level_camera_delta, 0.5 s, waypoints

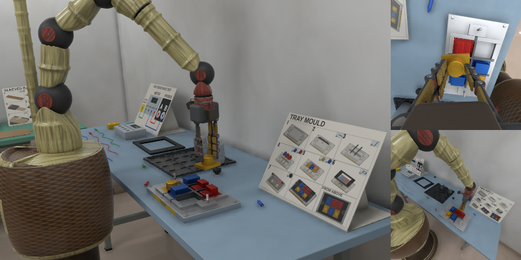R 12 413 1387, 0 100 1, -79 0 -61, 40. Base. Camera 1376, -2 23 97, 100 7 0

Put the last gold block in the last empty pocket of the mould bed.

R428545425499522500490 B500500500
